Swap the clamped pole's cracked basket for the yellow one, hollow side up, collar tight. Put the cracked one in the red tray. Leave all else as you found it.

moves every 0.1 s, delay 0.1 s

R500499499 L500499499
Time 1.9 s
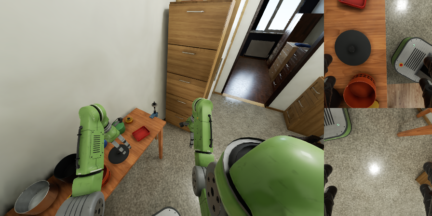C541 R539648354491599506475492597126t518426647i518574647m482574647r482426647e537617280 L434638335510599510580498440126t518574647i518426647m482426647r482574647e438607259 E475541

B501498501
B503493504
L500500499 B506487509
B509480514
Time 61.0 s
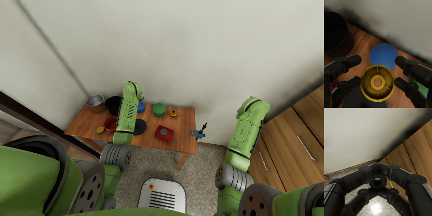C552 R625641344549580536583471453000t519497645i518504646m482503645r482496646e558617259 L450644388482582555595501531047t518531647i518468647m482466647r482534647e451614279 E509552

L565500493500514499500
L564499489500514499500r500487498
L564500485500514499500
L563499482500513500500m500513498
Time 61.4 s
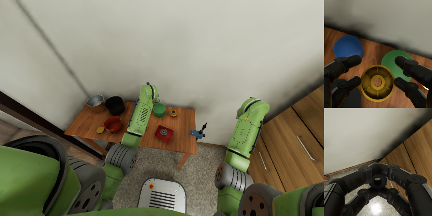C552 R625641344549580536583471453000t519497645i518504646m482503645r482496646e558618259 L479645384494582557599500511047t518531647i518468647m482466647r482534647e456614278 E509552

L561499479500513500500r500487498
L561500477500514499500r500486497
L560500475499514499500m500514497
L559499472499514499500
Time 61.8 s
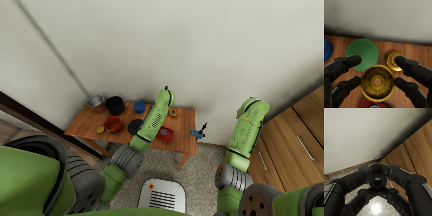C552 R625641344549580536583471453000t519497645i518504646m482503645r482496646e558618259 L506645375505582558600501491047t518531647i518468647m482467647r482533647e462614276 E509552

L558499470500515499500r500485497
L556500468500515499500m500515497
L555499466500515499500
L553499464500516499500
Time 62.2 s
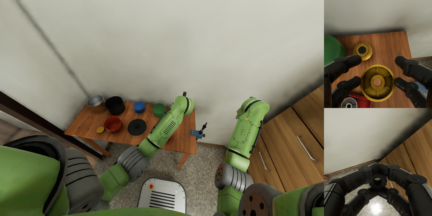C552 R625641344549580536583471453000t519497645i518504646m482503645r482496646e558618259 L532645361517582555595501470047t518531647i518468647m482467647r482533647e468614274 E509552

L551500462500517499500r500484497
L548499461500517499500m500516497
Re500501501 L544499463500516499500e511496494
L536499469500514499500r500483497
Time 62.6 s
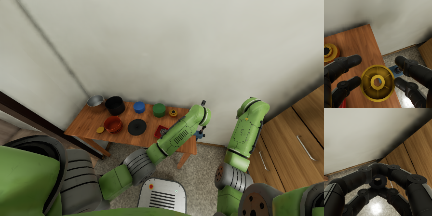C552 R625641344549580536583471453000t519497645i518504646m482503645r482496646e558618259 L554645345530582550585501447047t518531647i518468647m482467647r482533647e474614271 E509552

L526499477500510499500
L515500486500506498500m500517496r500483496
hold
L500499499r500482496
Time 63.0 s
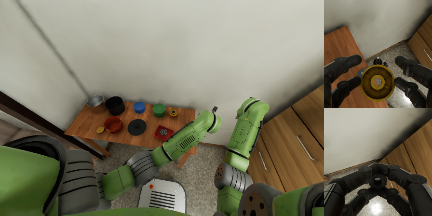C552 R625642345549580536583471453000t519497645i518504646m482503645r482496646e558619259 L565645336537581546578500437047t518531647i518468647m482467647r482533647e477613270 E509552

L499499499500500500500
Lm500518496
hold
L498499500
L499499501r500481495
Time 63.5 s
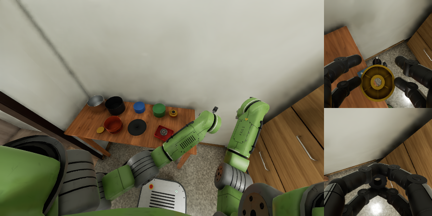C552 R625642345549580536583471453000t519497645i518504646m482503645r482496646e558619259 L565645336537581546578500437047t518531647i518468647m482467647r482533647e477613269 E509552

L505499508m500519496
L510500515
L513502518r500481495
L513505518
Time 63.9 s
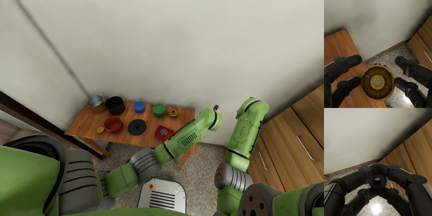C551 R625641345549580536583471453000t519497645i518504646m482503645r482496646e558619259 L568645340537581546578500437047t518531647i518468647m482467647r482533647e480612272 E509552

L508510512m500520496r500480495
L502515504
L499518500m500520495
L498518499
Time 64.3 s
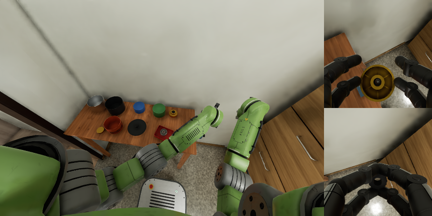C552 R625642344549580536583471453000t519497645i518504646m482503645r482496646e558619259 L572650345537581545578500437047t518531647i518468647m482467647r482533647e484612275 E509552

L499518499m500521495
L499519499
L499518499r500479494
L498516499
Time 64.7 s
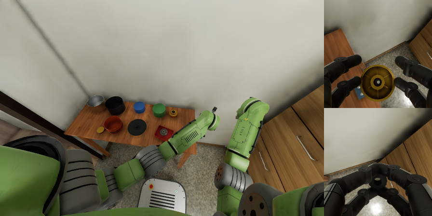C552 R625642344549580536583471453000t519497645i518504646m482503645r482496646e558619259 L572658345537581546578500437047t518531647i518468647m482467647r482533647e484615275 E509552

L498510498m500522495
hold
hold
Lm500522494
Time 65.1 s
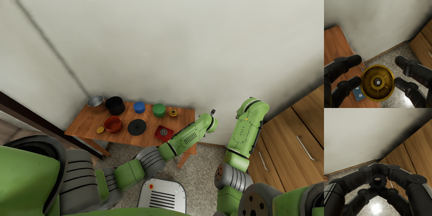C552 R625642344549580536583471453000t519497645i518504646m482503645r482496646e558619259 L572663345537581546578500437047t518531647i518468647m482467647r482533646e483616275 E509552

L499500499r500478494
Rt499506497i500490495m500491496r500509495 Lt500506500i500494500m500517496r500484496
Rt499507497i500489494m500490495r500510495 Lt500512500i500488500m500510497r500491497
Ri500488494 Lt500512500i500488500m500506498r500494498
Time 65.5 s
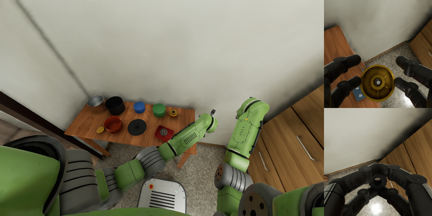C552 R625642344549580536583471453000t519497645i518504646m482502645r482496645e558619259 L572663345537581546578500437053t518535647i518466647m482467647r482533646e483617275 E509552

Lm500504498r500496499
Li500496500m500502499r500498499
Rr500512494 L498499499m500500499r500500499
Rt499508496 Lm500498500r500502500
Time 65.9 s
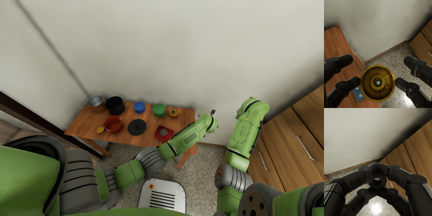C552 R625642344549580536583471453000t519497646i518503646m482502645r482496646e558619259 L572663345537581546578500437073t518544647i518456647m482466646r482535646e483617275 E509552

Lm500496501r500503501
Lm500494501r500505501
Lm500492501r500507501
Lm500493500r500507500
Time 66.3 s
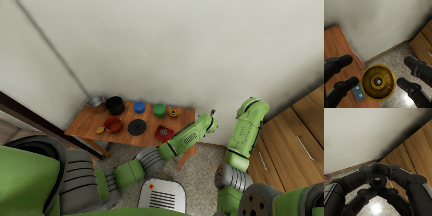C552 R625642344549580536583471453000t519497646i518504646m482502645r482496645e558619259 L572663345537581546578500437073t518544647i518455647m482461646r482539646e483617275 E509552

Lm500495500r500505500
L497495496
L492488490
L486482485
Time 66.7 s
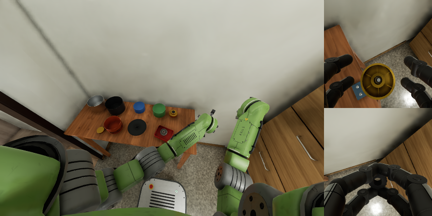C552 R625642344549580536583471453000t519497646i518504646m482503645r482496645e558619259 L571662344537581546578500437073t518545647i518455647m482455646r482544646e483617274 E509552

Rr500511495 L481477481
R492498499499500501500 L476476487501497500500
R482499499496499504500 L470479499503493500500
R470500499492497507500 L465485512504491499500
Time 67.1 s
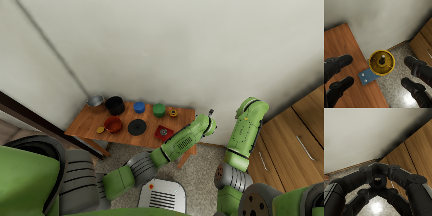C551 R623641345547581535584471453000t519498646i518504646m482502645r482496646e558618259 L562652339536580548579500439073t518545647i518455647m482455646r482544646e476617270 E509552

R460499499490496510500 L463491524505489499500
R454499499488496511500 L463495531506487499500
R451500498487495512500e497489514 L464495532507487498500
R451500498488495513500e499497509 L464495531507488497500e488502499
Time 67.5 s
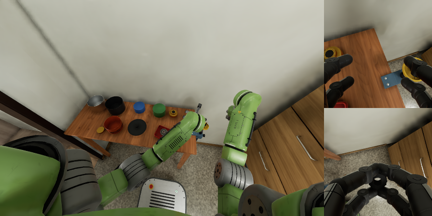C552 R605642344533591524590477463000t519498646i518504646m482502645r482496646e556613262 L547649350529575559588503453073t518545647i518455647m482455646r482544646e469618268 E509552

R451499498488495514500 L463496531507488497500
R451498499488495514500 L464496530507488497500
R451500499489495514500 L466496529508489497500
R457503499490494512500 L471497524507491497500
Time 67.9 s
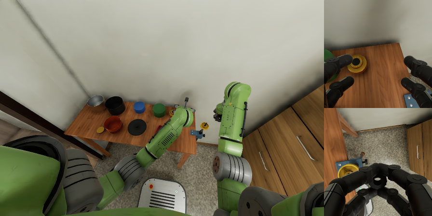C552 R584642343513599510596490473000t519498646i518504646m482502645r482496646e555609268 L531647364521567571595502470073t518545647i518455647m482455646r482544646e464620267 E509552

R466509498492492510500 L479497517505494497500
R478515498495490507500 L487498510503496498500
R490521498498488503500
R496522499499489501500 L499499500
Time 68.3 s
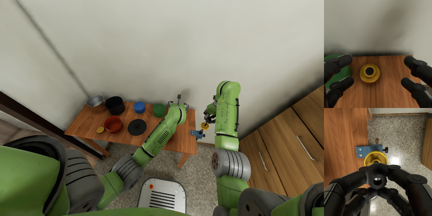C552 R571647343501600500599499486000t519498646i518504646m482502645r482496646e554605270 L524646371518562576598499478073t518545647i518455647m482455646r482544646e462622267 E509552

R498520499500491501500 L500499499
R499517499501494500500
R500516498500498500500
R499514499
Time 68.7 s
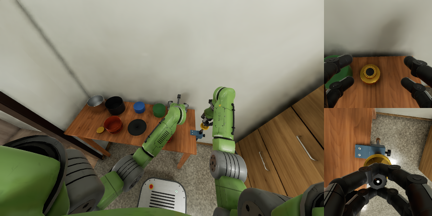C552 R570656343500600500600500498000t519498646i518504646m482502645r482496646e553610270 L524646372517562577598500478073t518545647i518455647m482455646r482544646e462622267 E509552

R499513499
R499510499501500500500
hold
hold
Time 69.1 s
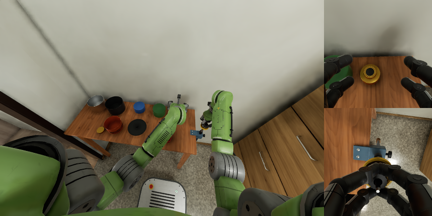C551 R571661343500600500600500498000t519498645i518504646m482502645r482496646e553613269 L524646372517562577598500478073t518545647i518455647m482455646r482544646e462622268 E509552

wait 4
L499500500
hold
hold
hold
R499501499500522500500
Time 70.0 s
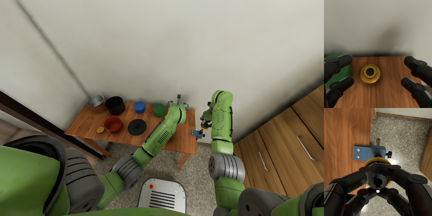C551 R571661343500600500600500498000t519498645i518504646m482502645r482496646e553613269 L524646372517562577598500478073t518545647i518455647m482455646r482544646e462622268 E509552

R499502499500545500500
R499502499499554500500
R499501499499554500500
R499502499500554500500
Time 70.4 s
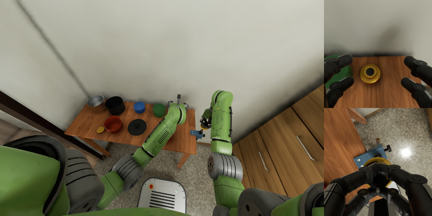C551 R571661343500600500579500439000t519498645i518504646m482503645r482496646e553616270 L524646372517562577598500478073t518545647i518455647m482455646r482544646e462622268 E509552

R499502499500555500500
R500501499499555500500 L499499499
R500501499499554500500
R499502499500554500500e500507503
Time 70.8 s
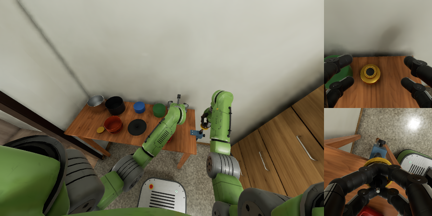C551 R571661343500600500510500400000t519497646i518504646m482503645r482496646e553620271 L524646372517562577598500478073t518545647i518455647m482455646r482544646e462622268 E509552

R499501499500554500500e500503501
R499501499500554500500e500501502
R499501499499554500500e500501502
R499501499499554500500e500500502
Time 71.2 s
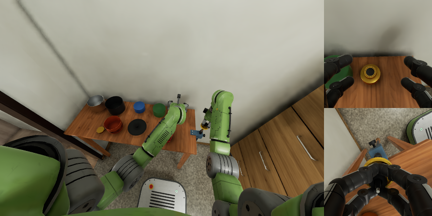C551 R571661343500600500434500425000t519497646i518504646m482503645r482496646e553621271 L523645372517562577598500478073t518545647i518455647m482455646r482544646e462622268 E509552

R500502499500554500500e500501501
R500501499500554500500e500501500
R499501499500554500500e500501502
R499502499500554500500e500501501
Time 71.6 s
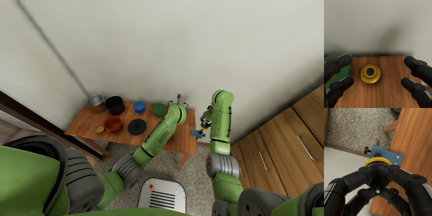C551 R571661343500600500400500497000t519497646i518503646m482503645r482496646e554621271 L524645372517562577598500478073t518545647i518455647m482455646r482544646e462622268 E509552

R500501499500553500500e500501500
R500501499499553500500e500500501
R500501499499554500500e500500501
R499501499500554500500e500501500
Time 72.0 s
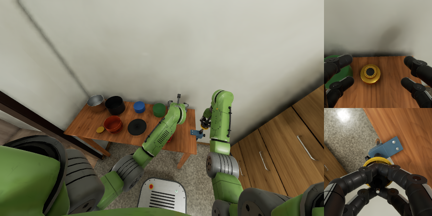C552 R571661343500600500429500570000t519497646i518503646m482503645r482496646e554621271 L524645372517562577598500478073t518545647i518455647m482455646r482544646e462622268 E509552

R499501499500554500500e500501500
R499501499500554500500e500501500
R499501498500554500500
R499501499500554500500e501503501
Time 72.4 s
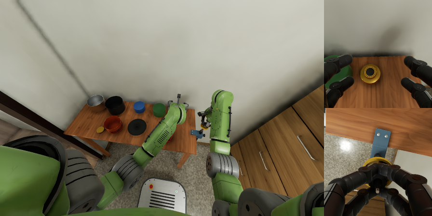C552 R570661343500600500502500600000t519497646i518503646m482503645r482496646e553621271 L523645372517562577598500478073t518545647i518455647m482455646r482544646e462622268 E509552

R499501499500553500500e500500501
R499501499500553500500
R499501499500550500500
R499501499500531500500
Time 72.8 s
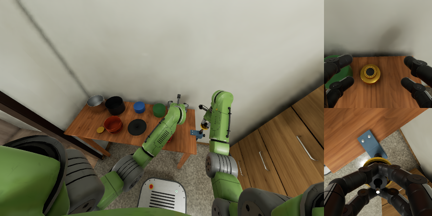C551 R571661343500600500574500568000t519497646i518504646m482503645r482496646e554623272 L523646372517562577598500478073t518545647i518455647m482455646r482544646e462622268 E509552

R499501499500511500500
hold
hold
hold
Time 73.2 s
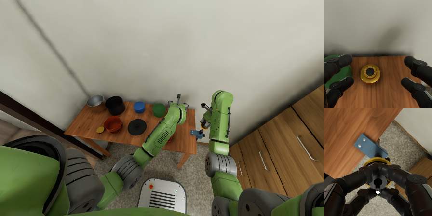C552 R571661343500600500585500553000t519498646i518504646m482503645r482496646e554624272 L523646372517562577598500478073t518545647i518455647m482455646r482544646e462622268 E509552

R499501499500498500500t499502498i500493496m500495497r500506496
Rt499494500i500504499m500505500r500496499
R499501499500494500500t499487501i500511501m500512502r500489501
R499500499500475500500t499486502i500513502m500514503r500488502
R500499499500455500500t500489502i500512502m500514503r500488502
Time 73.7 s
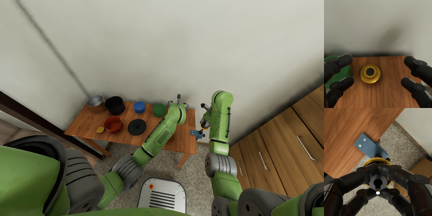C552 R570662343500600500583500556000t519493645i518506645m482505644r482494645e554624272 L523646372517562577598500478073t518545647i518455647m482455646r482544646e462622268 E509552

R500498500500447500500t500496501r500495501
R499498499500445500500t501500500i500501500m500501500r500499500
R499498499501445500500t500502500
R499499499501445500500i500498500
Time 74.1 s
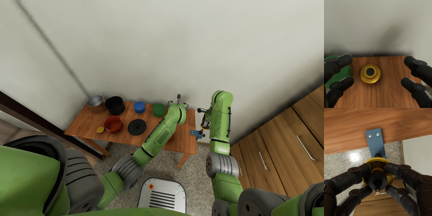C552 R571662343500600500522501597019t518483647i518517647m482518647r482483647e553621271 L523646372517562577598500478073t518545647i518455647m482455646r482544646e462622267 E509552

R500499499500446500500
R499499499500445500500m500499500
R499499500500445500500
R499499499500445500500
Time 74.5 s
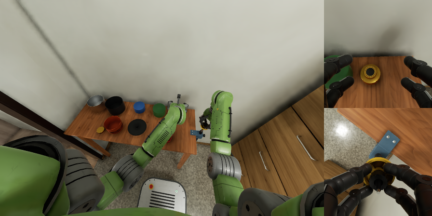C552 R571662343500600500443500582015t518485647i518516647m482516647r482484647e553618270 L523646372517562577598500478073t518545647i518455647m482455646r482544646e462622267 E509552

R500499499500445500500
R500499499500446500500
R499499499500446500500
R499499499501445500500
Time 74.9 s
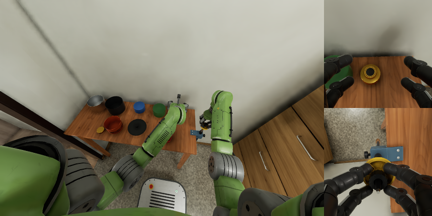C552 R571661343500600500401500513015t518485647i518516647m482516647r482484647e553614269 L523646372517562577598500478073t518545647i518455647m482455646r482544646e462622267 E509552

R499499499501445500500
R500499499500445500500
R499499499500445500500
R499499499500445500500e500498501
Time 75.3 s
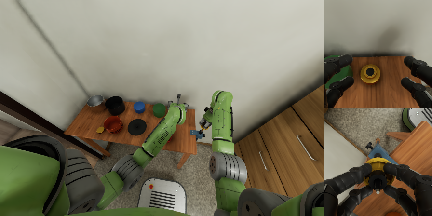C552 R571661343500600500424500435015t518485647i518516647m482516647r482484647e553610269 L523646372517562577598500478073t518545647i518455647m482455646r482544646e462622268 E509552

R499499499500445500500e500502501
R500498499501445500500
R500498499501446500500e500501501 Le500499501
R499500499500445500500t500503500i500497500m500497500r500503500
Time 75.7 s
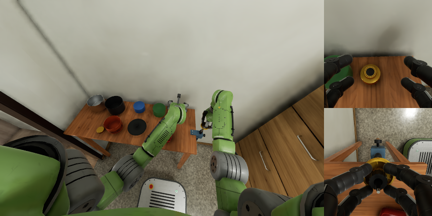C552 R571660343500600500497500400015t518485647i518516647m482516647r482484647e553608268 L523645372517562577598500478073t518545647i518455647m482455646r482544646e462622267 E509552

R499499499500445500500t500506500i500495500m500495500r500505500e500501502 Le500499501
R499499499500445500500i500495500m500495500e500501501
R499499499500445500500t500506500i500495500m500495500r500505500
R499499499500449500500t500506500i500495500m500495500r500505500
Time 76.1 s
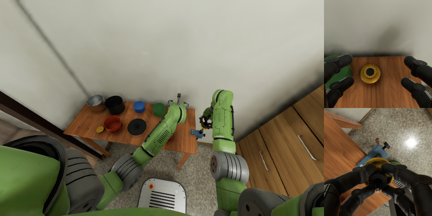C552 R571660343500600500572500431006t518490647i518512647m482512647r482488647e553608269 L523644372517562577598500478073t518545647i518455647m482455646r482544646e462621268 E509552

R499499499500469500500i500495500m500495500r500505500
Ri500495500m500500499r500505500
R500499499500500500500t500503498i500496498m500496498r500503498
R500499499500506500500t500506497i500491495m500491496r500508496
